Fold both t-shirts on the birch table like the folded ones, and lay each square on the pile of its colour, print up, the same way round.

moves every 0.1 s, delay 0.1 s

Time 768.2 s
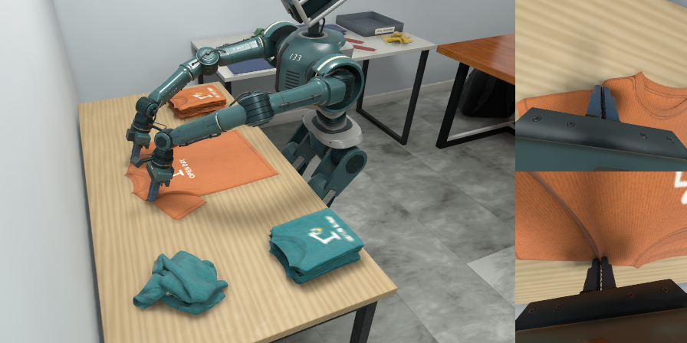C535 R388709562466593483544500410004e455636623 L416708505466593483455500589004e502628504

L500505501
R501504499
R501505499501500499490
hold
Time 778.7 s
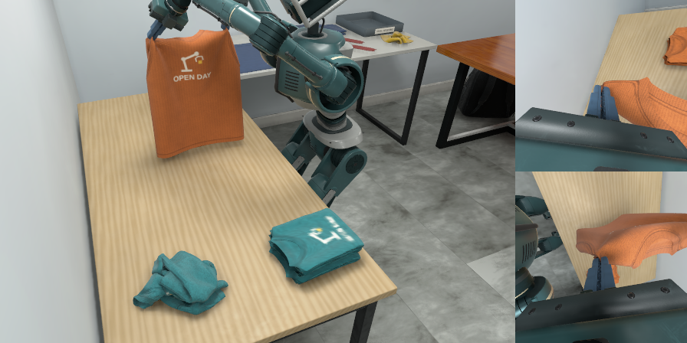C535 R477601596479597492410478462003e487565673 L418601574433572520571554545003e512582519

R506521485501501497500 L507521485500501498500
R506522484501501497500e497498487 L506522484501501497500
R506522484500500498500 L506522484501501497500
R506520485500500498500 L506521485500501498500
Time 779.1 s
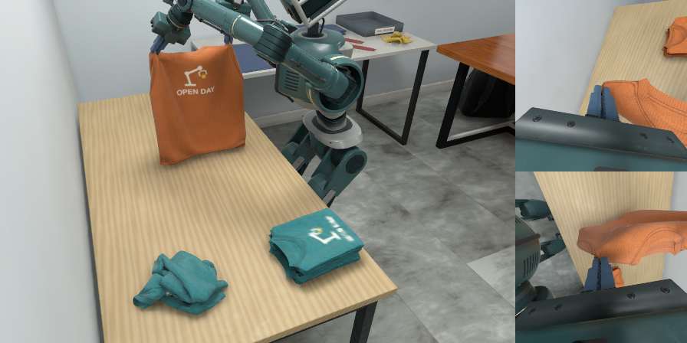C535 R480610589483598494409481463003e485564667 L421610567436574521574551544003e514586511

R506521485501501497500 L506521486500501498500
R506522485501501497500 L506522485501501497500
R506522485500500497500 L506522485501501497500
R506522486500500498500 L505522486501501497500
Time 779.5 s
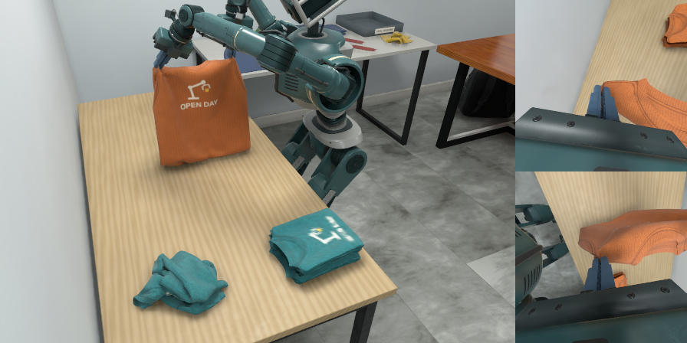C535 R482620583487599495408486463003e482565659 L424620561439576523576548544003e516590504

R505522487501501498500e498501484 L505522487500502497500
R505523487e498501484 L505523487500502497500
R505523487500500498500e496503484 L505523487501501498500
R505523488500500498500 L505523488501501498500
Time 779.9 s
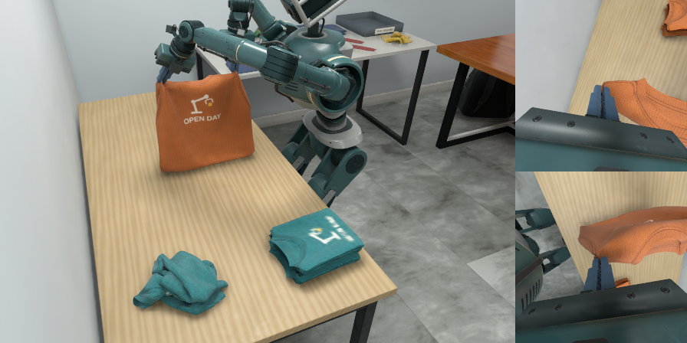C535 R484629577489599496408488464003e481565654 L425629556443578525579545542003e517594499

R505523489500501498500 L505524489501501497500
R505523489501501498500 L504523488501501497500
R504523488501500498500 L505524488500501497500
R504524487500500498500 L505523488500501498500
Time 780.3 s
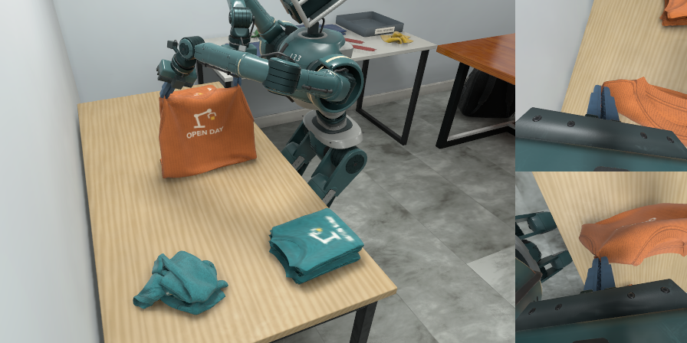C535 R486639572492600498407492464003e479568646 L427639550446580527581541542003e519599494

R505524488500500498500 L505523488501501498500
R505523489500500498500e498506482 L505523488501501497500
R504521489500501498500e499505483 L504522489
R503513493 L502514494500500498500
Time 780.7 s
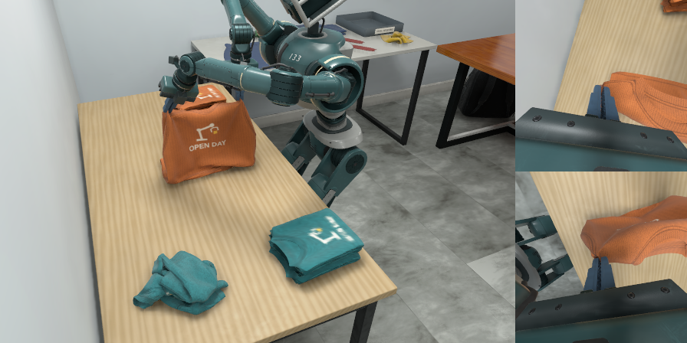C535 R489651566495600498407495465003e477571636 L430651544449581528583538541003e521606489

R501504498500500500500 L501504498500500499500
hold
hold
L500500500
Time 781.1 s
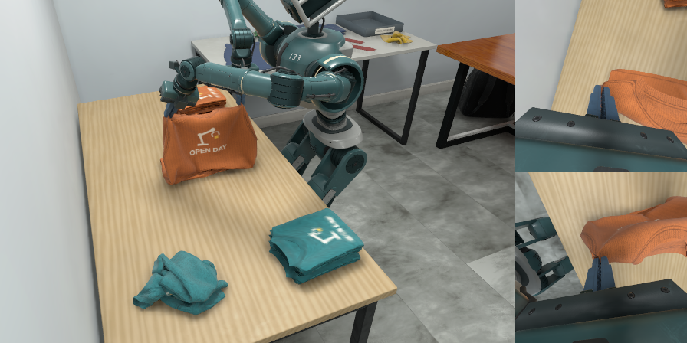C535 R489652566495600498407495465003e477572635 L430652544450582528583537541003e521606489

hold
R500500500
hold
hold
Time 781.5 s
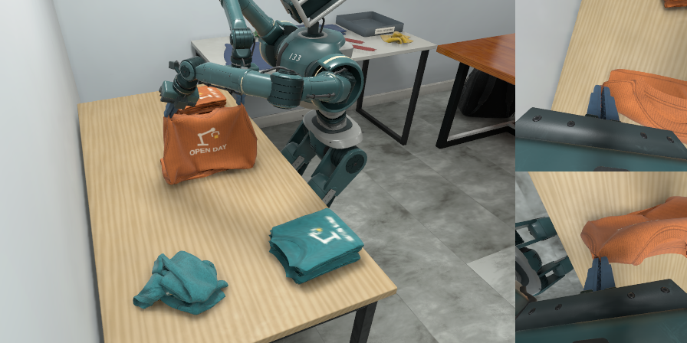C535 R489652566495600498407495465003e477572635 L430652544450582528583537541003e521606489

hold
B500501500
B500504500
B500510500
B500515500
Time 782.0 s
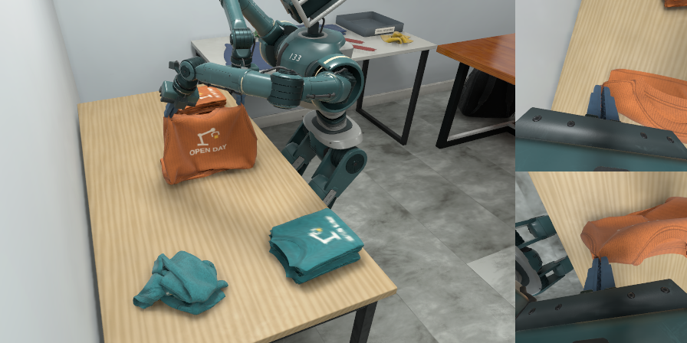C535 R489652565495600498407495465003e478572633 L430652543450582528583537541003e522606487

B500520500
B500525500
B500529500
B500532500
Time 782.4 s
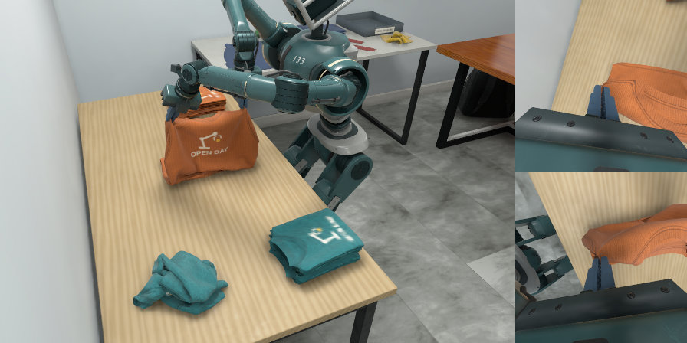C535 R493652556495600498407495465003e482572624 L434652534450582528583537541003e526606477

B500534500
B500535500
B500535500
B500535500
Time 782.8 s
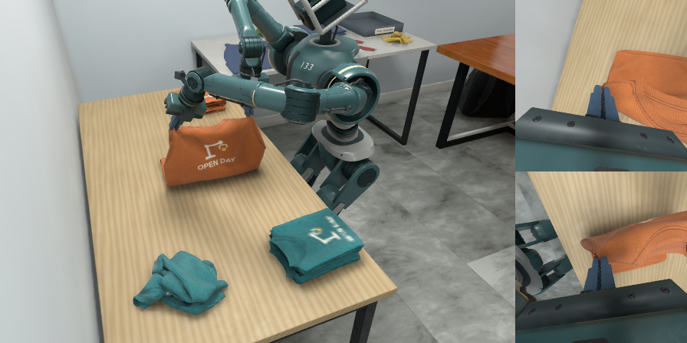C535 R497652543495600498407495465003e486572613 L439652522450582528583537541003e530606467

B500533500
B500531500
B500528500
B500524500
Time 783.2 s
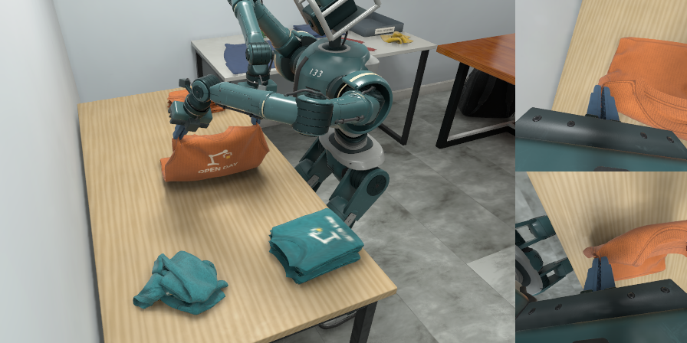C535 R503652529495600498407495465003e491572599 L444652508450582528583537541003e535606453

B500520500
B500515500
B500509500
B500504500
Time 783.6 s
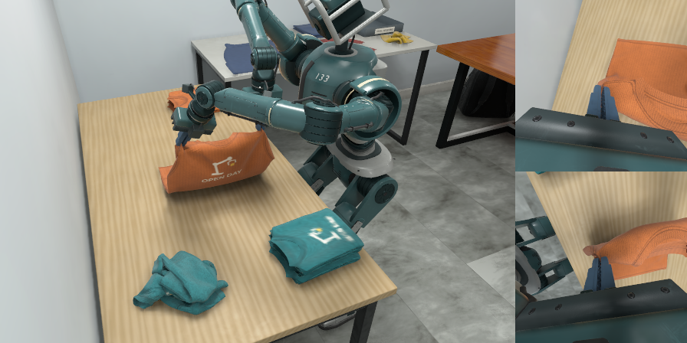C535 R506652520495600498407495465003e495572590 L447652499450582528583537541003e539606443

hold
hold
hold
hold
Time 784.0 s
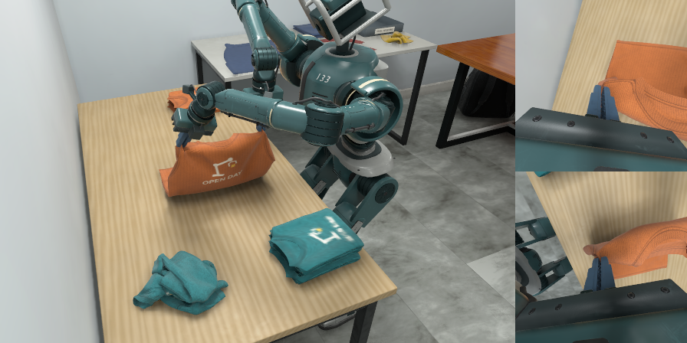C535 R506652520495600498407495465003e495572590 L447652498450582528583537541003e539606443

hold
hold
hold
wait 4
R497487507500500501500 L497487507500500501500
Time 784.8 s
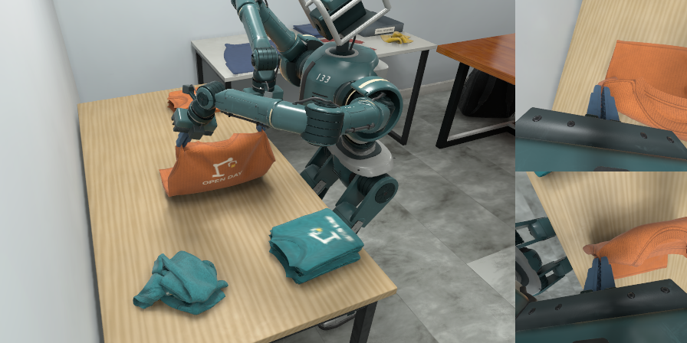C535 R506652520495600498407495465003e495572589 L447652498450582528583537541003e539606443

R494474515499500502500 L494474515499499502500
R493469519499500502500 L493468519499499503500
R494470518500499502500 L493469518499499503500
R493470517500499502500 L493470516499499503500
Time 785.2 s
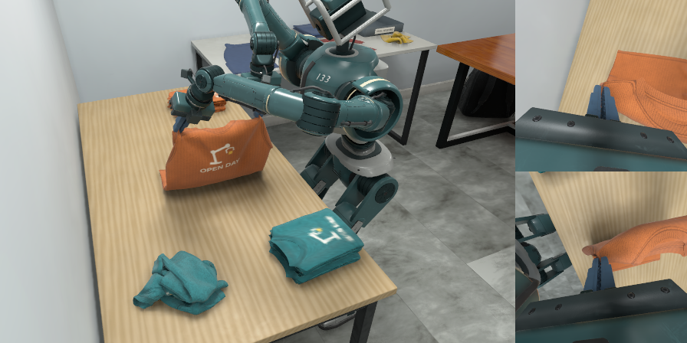C535 R504640527492600497407491464003e496568600 L445639505447580526581540542003e536600448

R493470517500500502500e507492524 L493470517499499503500
R493469518499500502500e508493523 L493469518499499503500
R493469518499500502500e507495523 L493469518499498504500
R493471518500500502500 L493471518499498504500
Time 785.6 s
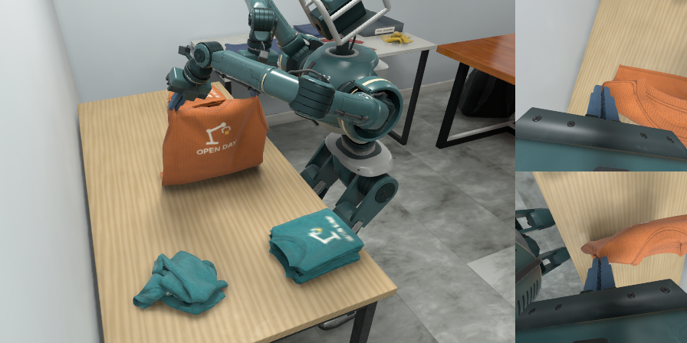C535 R501628534489599495408488464003e498566609 L442627512443578525579544543003e534595454

R493471518500500503500 L493470518499499503500
R493471518499499503500 L492471519499499503500
R492471519499499503500 L492471520499499504500
R492471520499500504500 L492471520499499504500
